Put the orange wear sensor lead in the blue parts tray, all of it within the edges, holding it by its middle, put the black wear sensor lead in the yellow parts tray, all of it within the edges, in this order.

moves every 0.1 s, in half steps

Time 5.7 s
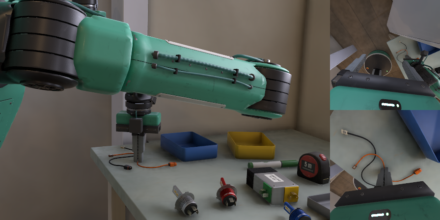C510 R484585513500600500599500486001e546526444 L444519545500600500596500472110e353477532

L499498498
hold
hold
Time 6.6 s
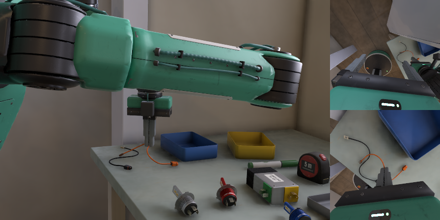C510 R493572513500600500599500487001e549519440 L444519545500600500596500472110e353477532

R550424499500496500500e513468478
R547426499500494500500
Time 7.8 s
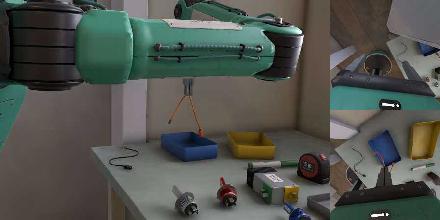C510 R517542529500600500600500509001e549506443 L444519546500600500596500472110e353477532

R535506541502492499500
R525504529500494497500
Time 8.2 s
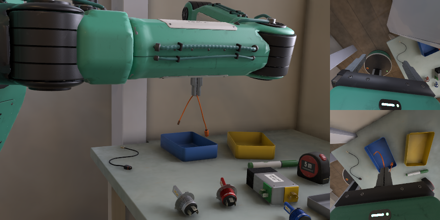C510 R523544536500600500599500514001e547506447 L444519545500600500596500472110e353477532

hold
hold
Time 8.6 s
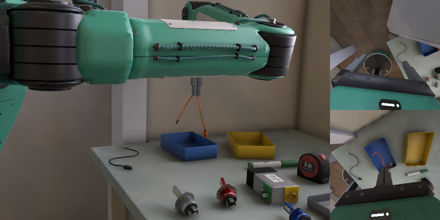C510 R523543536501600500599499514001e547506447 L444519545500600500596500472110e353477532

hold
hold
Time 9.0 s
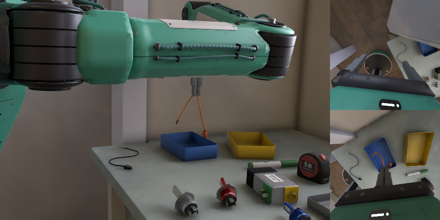C510 R523543536501600500599499514001e547506447 L444519545500600500596500472110e353477532

hold
hold
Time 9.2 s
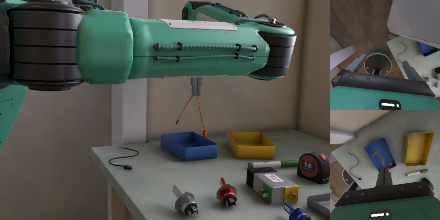C510 R523543536501600500599499514001e547506447 L444519545500600500596500472110e353477532

hold
R496522498
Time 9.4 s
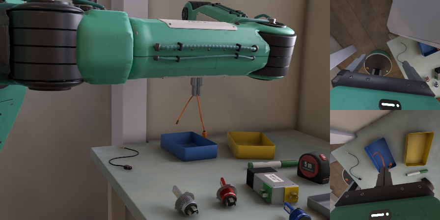C510 R523543536501600500599499514001e547506447 L444519545500600500596500472110e353477532

R496548498
R496562498500504500500
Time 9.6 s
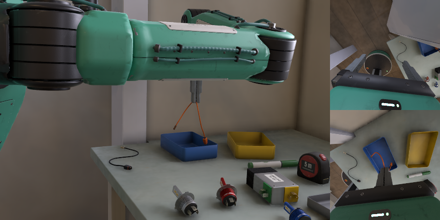C510 R522550536501600500599499513001e547508447 L444519545500600500596500472110e353477532

R494558500500508500500
R489548502501520502500
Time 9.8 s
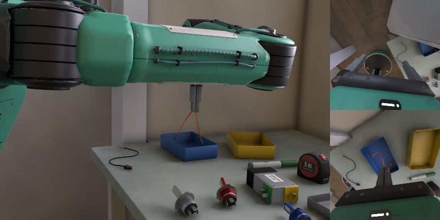C510 R522556536501600500600499509001e547511446 L444519545500600500596500472110e353477532

R483542504500530500500
R481542506500534500500
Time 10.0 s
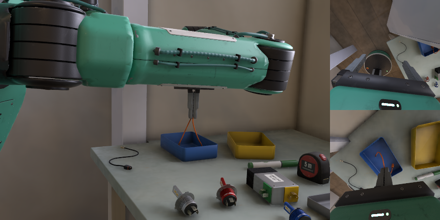C510 R520561536500600500600500497001e547513447 L444519545500600500596500472110e353477532

R486544505500532500500e494514508
R490548501502522499500
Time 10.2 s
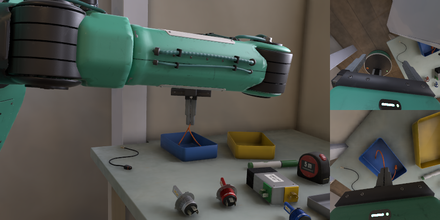C510 R519566537500600500599500486001e546515447 L444519546500600500596500472110e353477532

R492552499502512499500
R494558500500508500500
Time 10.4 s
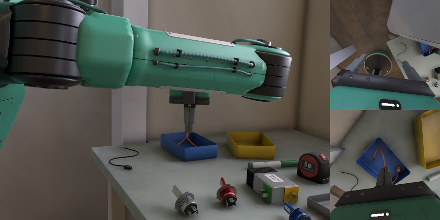C510 R519572537501600501599499483001e546517447 L444519545500600500596500472110e353477532

R497556500500506500500
R496552498500506500500
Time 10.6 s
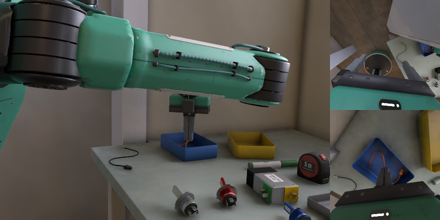C510 R519578537501600500598499481001e546520447 L444519545500600500596500472110e353477532

R496544498
R499524498
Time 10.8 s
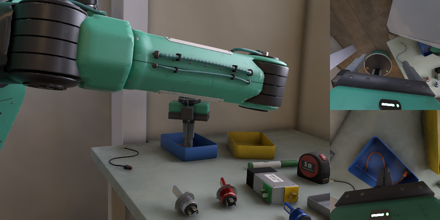C510 R518583537500600500598500479001e545522447 L444519545500600500596500472110e353477532

hold
hold
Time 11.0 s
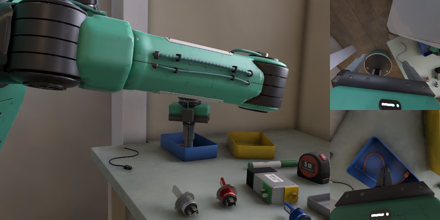C510 R519583537500600500598500479001e545522447 L444519545500600500596500472110e353477532

hold
R497496497500502500500
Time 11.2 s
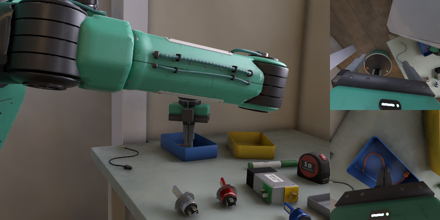C510 R519583537500600500598500479001e545522447 L444519545500600500596500472110e353477532

hold
R497498500
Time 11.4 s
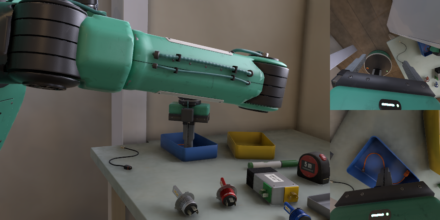C510 R518583537500600500598500478001e545522447 L444519545500600500596500472110e353477532

R497498500
hold
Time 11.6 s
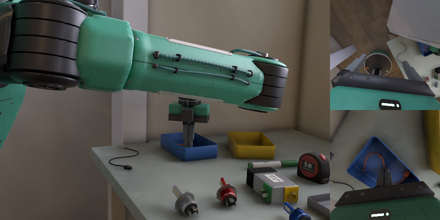C510 R518583537500600500598500479001e545522447 L444519545500600500596500472110e353477532

hold
hold
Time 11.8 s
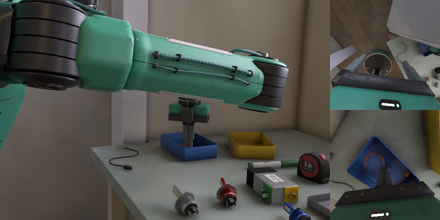C510 R518583537500600500598500479001e545522447 L444519545500600500596500472110e353477532

hold
hold
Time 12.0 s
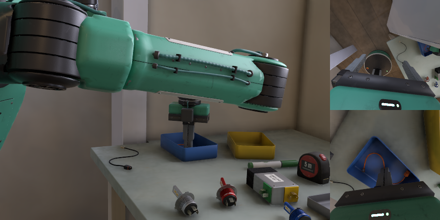C510 R518583537500600500598500479001e545522447 L444519545500600500596500472110e353477532

hold
R499498498500500500518
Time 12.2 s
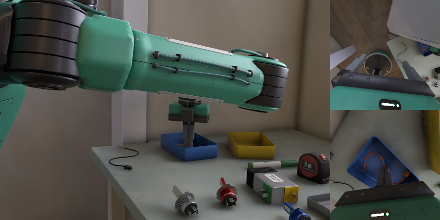C510 R518583537500600500598500479002e545522447 L444519545500600500596500472110e353477532

hold
hold
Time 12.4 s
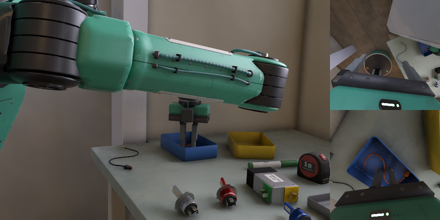C510 R518583537500600500598500479019e545523447 L444519545500600500596500472110e353477532

hold
R497494500
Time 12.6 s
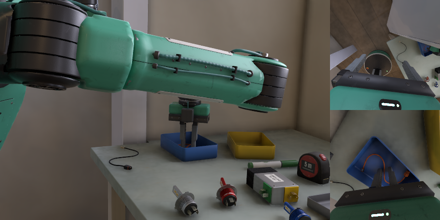C510 R518583537500600500598500479019e545523447 L444519545500600500596500472110e353477532

R496468498
R496438498
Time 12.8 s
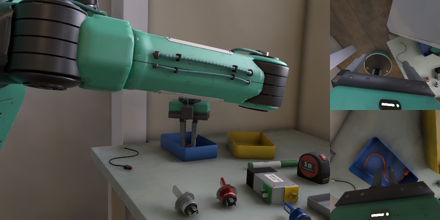C510 R518579537500600500598500479019e545522447 L444519546500600500596500472110e353477532

R493414495502512499503e504464505
R486408493500528500504
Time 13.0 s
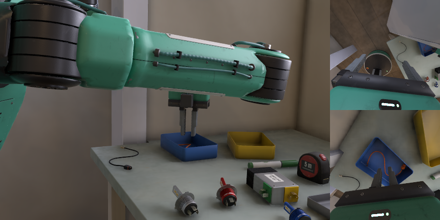C510 R518570537501600501596500473019e546518447 L444519545500600500596500472110e353477532

R467418489500536500500
R446442484500538500506
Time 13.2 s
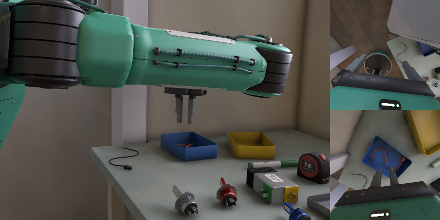C510 R514562535501600501592500460025e546515448 L444519545500600500596500472110e353477532

R422470475500540500500
R404488467500540500500
